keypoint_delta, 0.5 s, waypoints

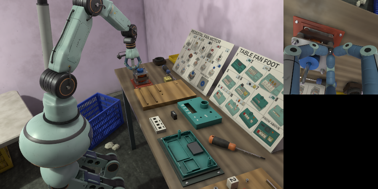R -103 550 1274, 0 100 0, -6 0 100, 11, tips 0 -15 134, 12 8 133, -10 5 133. Base. Camera 633, -5 50 87, 100 9 0

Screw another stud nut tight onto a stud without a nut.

R501500499500499512499499491t500506497i494496497m506497497
